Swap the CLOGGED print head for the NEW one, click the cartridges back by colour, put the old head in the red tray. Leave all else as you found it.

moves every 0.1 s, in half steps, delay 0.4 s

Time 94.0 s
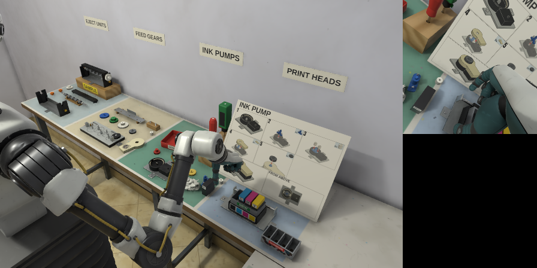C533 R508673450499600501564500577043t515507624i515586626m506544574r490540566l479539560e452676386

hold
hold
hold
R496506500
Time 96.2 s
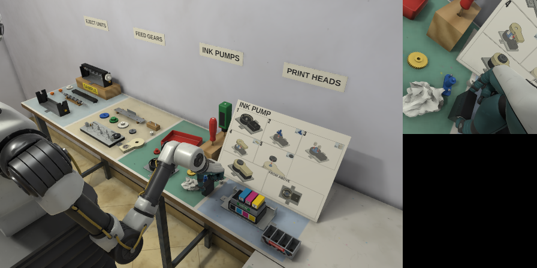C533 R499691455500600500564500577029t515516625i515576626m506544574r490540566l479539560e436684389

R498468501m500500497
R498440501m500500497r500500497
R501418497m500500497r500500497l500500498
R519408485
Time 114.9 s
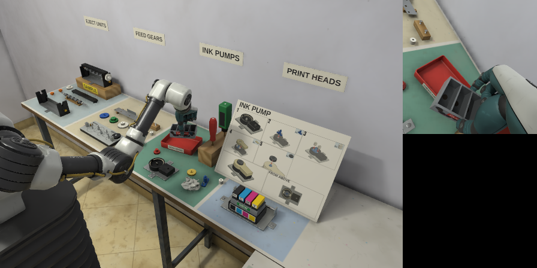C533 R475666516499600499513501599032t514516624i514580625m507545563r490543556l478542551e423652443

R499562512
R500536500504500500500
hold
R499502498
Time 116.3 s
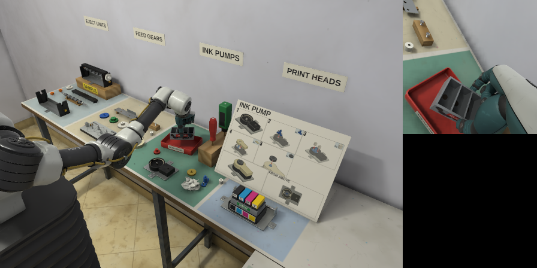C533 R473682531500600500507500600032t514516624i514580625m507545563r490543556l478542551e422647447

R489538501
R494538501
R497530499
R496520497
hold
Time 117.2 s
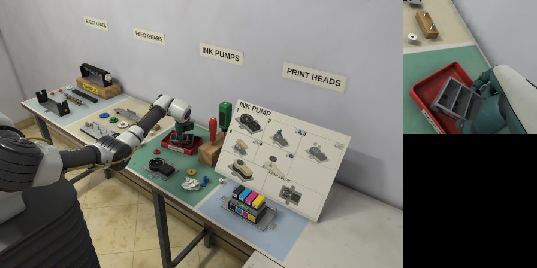C533 R471692531498600500508500600032t514516624i514580625m507545563r490543556l478542551e421649446

Rt500498500i500503500
Rt500497500i500505500
Rt500489499i500510500m500499503r500499502l500499501
Rt501490499i501509500m500499507r500496503l501497503
Rt501495500i501503500m500498507r500499505l500498505
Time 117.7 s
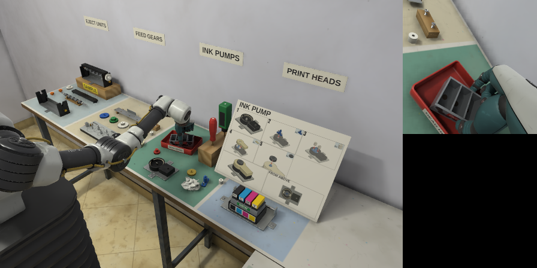C533 R471692531498600500508500600035t514513624i514581625m507545563r490543556l478542551e421649446

Rt501501500i501497500m500499507r500499504l500499503
Rt500503501m500500505r499501505l500500502
Rr500499505l501500502
R496488502
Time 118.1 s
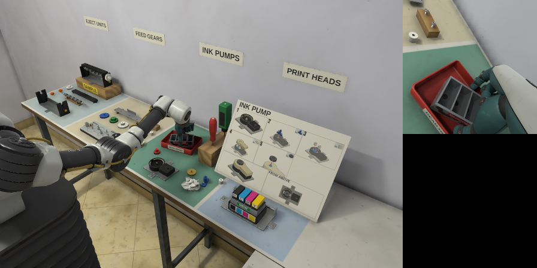C533 R471692531498600500508500600048t515504624i515590625m507544569r490540559l479539554e421649446

R496476502t500501500m500500501r500500502
R497460499r500500501l500500502
R496446497r500500501
R497442499l500500502
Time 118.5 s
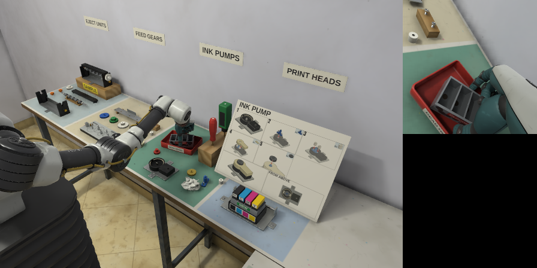C533 R471692531498600500508500600043t515507625i515587625m507543573r490540565l479539557e422649446

R497452499
R497470499
hold
R496492502
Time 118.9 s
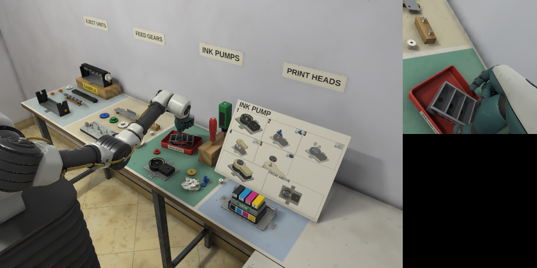C533 R471683531499600500508500600043t515507624i515587625m507543574r490540566l479539559e422647447

hold
R497496499
R496496497t500494500i500506500
R495490487t500482499i500517499
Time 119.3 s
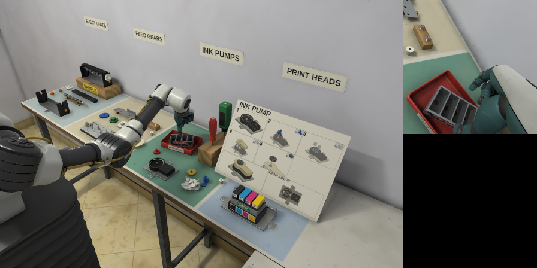C533 R471680531498600500508500600043t515507624i515587625m507543574r490540566l479539559e422646448

R493482474t500481499i500518499
R490468456
R488456439
R485450426
R484446420
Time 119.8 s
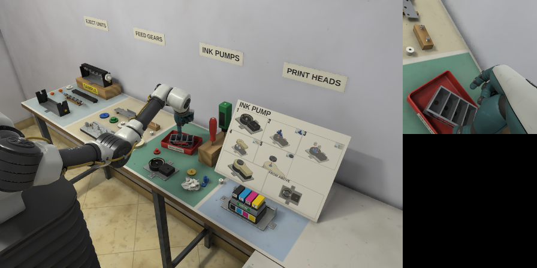C533 R471679529498600500508500600060t515496624i515598625m507543574r490540566l479539559e421648447

R484448423
R486452431
R488464448499500503500
R492474464
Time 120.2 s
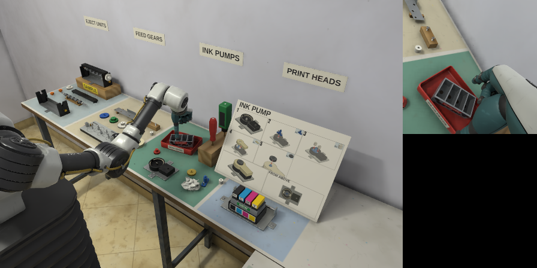C533 R469671517499600500508500600071t515488623i515604624m507543574r490540566l479539559e419656442

R494486480
hold
hold
hold
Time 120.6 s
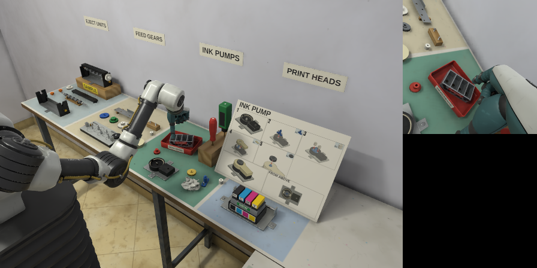C533 R468664506499600501508499600071t515488623i515604624m507543574r490540566l479539559e419659439

hold
hold
R496496502
hold
hold
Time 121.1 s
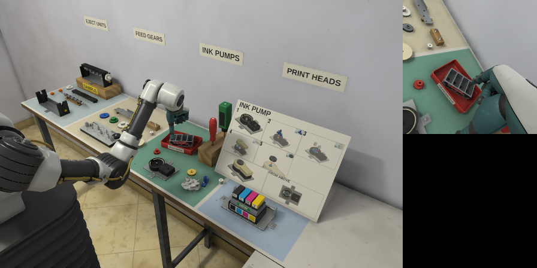C533 R467662503498600500508500600071t515488623i515604624m507543574r490540566l479539559e420660438

hold
hold
hold
hold
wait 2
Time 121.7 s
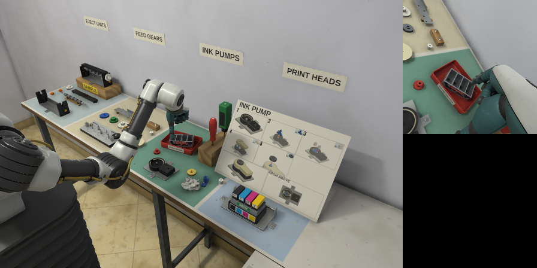C533 R467662504498600500508500600071t515488623i515604624m507543574r490540566l479539559e420659438

hold
hold
hold
hold
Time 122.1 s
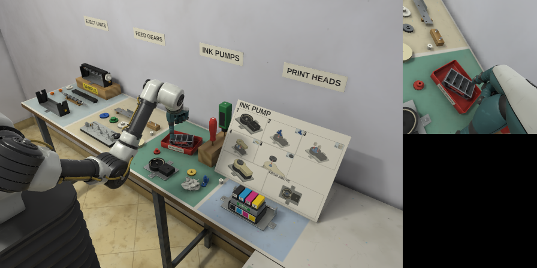C533 R467662504498600500508500600071t515488623i515604624m507543574r490540566l479539559e420659438

hold
hold
hold
hold
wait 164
done
